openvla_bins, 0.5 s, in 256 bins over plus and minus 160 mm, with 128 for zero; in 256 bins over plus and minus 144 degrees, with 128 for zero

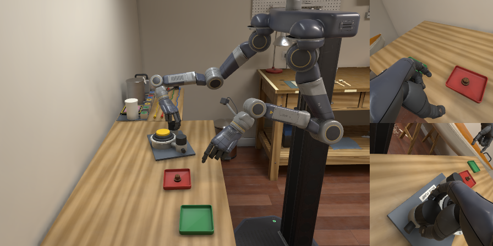R -62 8 1574, 3 92 38, 57 30 -77, 57, tips 15 11 124, 24 83 126, 6 82 126, -10 40 66, -22 39 60. L 97 121 1122, -35 71 61, 61 -32 73, 47, tips 16 -4 124, 16 -89 126, 6 -43 74, -10 -40 65, -21 -39 59. Base. Camera 692, -3 -92 -39

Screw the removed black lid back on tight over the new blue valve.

128 127 127 128 122 125 152 128 128 128 128 128 128 128 128 128 128 128 128 128 128 128 128 128 128 128 128 128 126 128 128 128 128 128 128 128 128 128 128 128 128 128 128 128 128 128 128
